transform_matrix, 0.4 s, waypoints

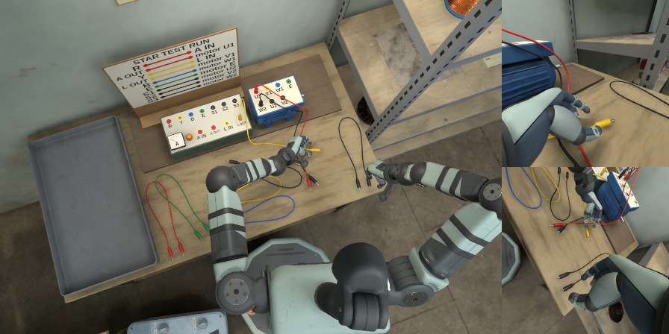R 383 -257 971, -29 -16 -94, 81 49 -33, 17, tips 13 19 104, 12 60 105, 6 36 62, -8 34 55. L 545 -68 860, -4 -71 -70, -100 6 0, 17, tips 13 -19 104, 13 -60 106, 6 -37 62, -8 -34 55. Base. Camera 141 171 2268, 24 -1 -97, -6 -100 0
right matrix: -0.515 0.807 -0.290 0.383 0.857 0.491 -0.156 -0.257 0.017 -0.329 -0.944 0.971; gripper: 0.017; thumb: 0.013 0.019 0.104; index: 0.012 0.060 0.105; middle: 0.006 0.036 0.062; ring: -0.008 0.034 0.055
left matrix: -0.044 -0.998 -0.040 0.545 -0.703 0.060 -0.709 -0.068 0.710 -0.003 -0.704 0.860; gripper: 0.017; thumb: 0.013 -0.019 0.104; index: 0.013 -0.060 0.106; middle: 0.006 -0.037 0.062; ring: -0.008 -0.034 0.055
base: 0.000 0.000 0.000

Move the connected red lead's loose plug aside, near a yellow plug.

right matrix: -0.515 0.807 -0.290 0.383 0.857 0.490 -0.157 -0.257 0.016 -0.330 -0.944 0.971; index: 0.012 0.061 0.105; middle: 0.006 0.036 0.063; ring: -0.008 0.035 0.055
left matrix: -0.352 -0.870 -0.345 0.517 -0.613 0.493 -0.618 -0.063 0.708 -0.006 -0.706 0.883; index: 0.013 -0.060 0.105; middle: 0.006 -0.036 0.062
